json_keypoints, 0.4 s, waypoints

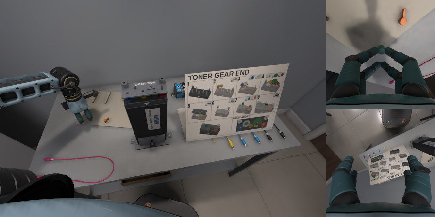R 362 -249 496, 0 0 -100, 0 100 0, 112, tips 19 -66 131, 19 66 131, -19 66 131, -19 -66 131. L 378 461 53, -11 8 -99, -57 -82 0, 12, tips 18 16 131, 19 -12 131, -19 -6 130, -19 6 130. Base. Camera 125 20 593, 59 15 -79, 25 -97 0
{"right": {"points": [362.4, -248.6, 615.7, 362.3, -314.5, 495.7, 362.3, -182.8, 495.6], "thumb": [18.6, -65.9, 131.2], "index": [18.6, 65.7, 131.2], "middle": [-18.6, 65.7, 131.2], "ring": [-18.6, -65.7, 131.2]}, "left": {"points": [391.7, 451.2, 172.1, 369.3, 447.6, 53.2, 387.5, 473.7, 53.3], "thumb": [18.4, 15.7, 130.8], "index": [18.6, -12.3, 130.9], "middle": [-18.6, -6.5, 130.1], "ring": [-18.6, 6.4, 130.3]}, "base": [0.0, 0.0, 0.000]}

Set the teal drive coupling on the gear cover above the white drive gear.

{"right": {"points": [362.0, -249.5, 615.6, 362.0, -315.3, 495.6, 362.1, -183.6, 495.6]}, "left": {"points": [392.1, 401.6, 275.6, 373.1, 396.9, 156.8, 379.2, 415.9, 156.7], "thumb": [18.4, 8.6, 128.8], "index": [18.6, -1.0, 127.0], "middle": [-18.6, 2.7, 126.0], "ring": [-18.6, -2.8, 126.2]}, "base": [0.2, 0.0, 0.000]}
